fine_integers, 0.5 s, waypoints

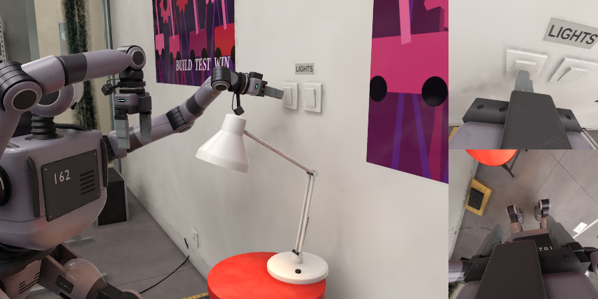R 341 18 969, 0 0 -100, 0 -100 0, 94. L 619 447 1060, 72 64 -27, 67 -75 0, 0. Camera 935 -904 1151, -35 92 -19, 94 35 -2
34067,1781,96922,-31399,-11,-17,9400,61886,44654,106029,-20669,-7921,-15648,0

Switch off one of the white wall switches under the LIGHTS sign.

34073,1793,96920,-31400,-3,-19,9400,63480,45942,106113,-20665,-7923,-15638,0
